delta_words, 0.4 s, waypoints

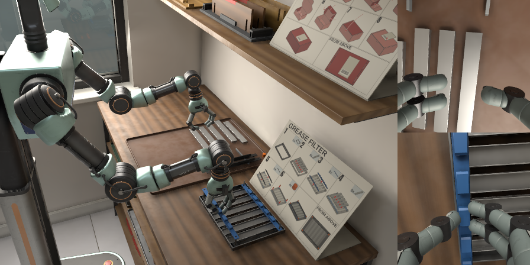R 93 902 938, 3 100 2, 92 -4 40, 7, tips 0 -11 145, 12 13 147, -12 13 147. L 40 881 1434, 22 97 -10, -89 15 -44, 33, tips 0 26 129, 12 -24 130, -12 -25 131. Base. Camera 974, 1 53 85, 100 -2 0

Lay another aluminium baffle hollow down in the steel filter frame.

R right 1 down 11 away 9 ccw 1 close 7t500511495i500491496m500493497 L left 13 down 21 away 24 tipaway 8 cw 1 tipleft 8t500500500i500501500m500500500 B500500500
